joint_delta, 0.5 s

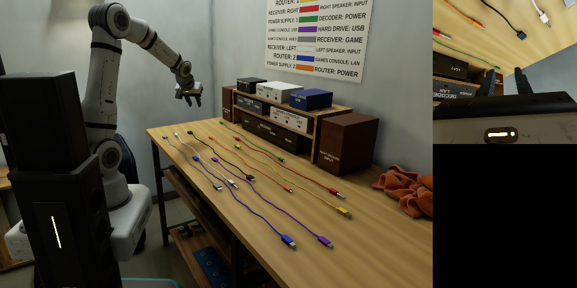R joints 27 13 110 19 23 -28, 590 -237 174, 56 -14 -82, 24 97 0, 36. Torso joints 353. Base. Camera -763 -423 491, 93 6 -36, 5 -100 -3

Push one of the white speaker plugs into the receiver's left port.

R492550511753541083500 B500500500
